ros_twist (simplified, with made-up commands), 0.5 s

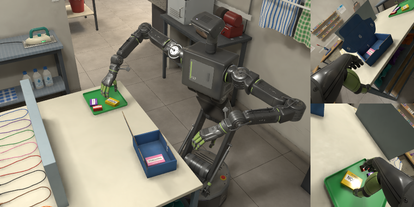R 368 -506 92, -1 0 -100, 99 16 -1, 73, tips 15 3 125, 21 91 126, 4 91 125, -13 92 122, -28 93 108. L 426 256 160, 12 -13 -99, -70 69 -17, 66, tips 15 -6 124, 21 -88 126, 4 -87 125, -13 -88 122, -27 -89 109. Base. Camera 1345 770 1180, -60 -54 -60, -67 74 0

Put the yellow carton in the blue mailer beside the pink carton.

right_twist: {linear: {x: -0.003, y: 0.004, z: -0.064}, angular: {x: 0.00, y: 0.00, z: 0.00}}
right_gripper: {position: 0.073}
right_thumb: {thumb_x: 0.000, thumb_y: 0.000, thumb_z: 0.000}
right_index: {index_x: 0.000, index_y: 0.000, index_z: 0.000}
right_middle: {middle_x: 0.000, middle_y: 0.000, middle_z: 0.000}
right_ring: {ring_x: 0.000, ring_y: 0.000, ring_z: 0.000}
right_little: {little_x: 0.000, little_y: 0.000, little_z: 0.000}
left_twist: {linear: {x: 0.000, y: 0.001, z: 0.000}, angular: {x: 0.00, y: 0.00, z: 0.00}}
left_gripper: {position: 0.066}
left_thumb: {thumb_x: 0.000, thumb_y: 0.000, thumb_z: 0.000}
left_index: {index_x: 0.000, index_y: 0.000, index_z: 0.000}
left_middle: {middle_x: 0.000, middle_y: 0.000, middle_z: 0.000}
left_ring: {ring_x: 0.000, ring_y: 0.000, ring_z: 0.000}
left_little: {little_x: 0.000, little_y: 0.000, little_z: 0.000}
cmd_vel: {linear: {x: 0.000, y: 0.000}, angular: {z: 0.000}}
